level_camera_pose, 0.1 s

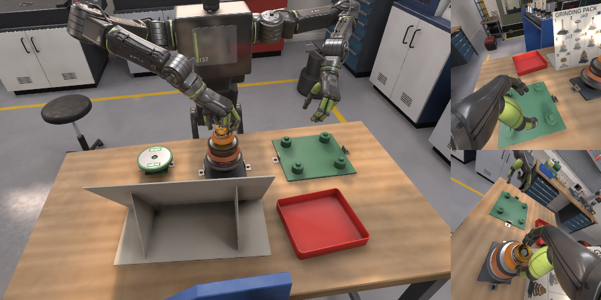R -36 531 721, 0 100 1, 99 0 -11, 51, tips 15 14 124, 23 80 125, 6 80 125, -10 40 66, -22 39 59. L 269 563 832, -46 88 -10, -21 -1 98, 62, tips 15 -8 125, 24 -85 125, 6 -85 125, -10 -40 66, -21 -39 60. Base. Camera 723, -3 66 75, 100 4 0
R491633430500600501599500489051t500500500i500500500m500500500r500500500l500500500 L567641458454588490479499598062t500500500i500500500m500500500r500500500l500500500 B500500500

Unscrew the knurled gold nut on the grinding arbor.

R491633430500600500591500459051m500501500r500500499 Lt500501500i500501500r500500501
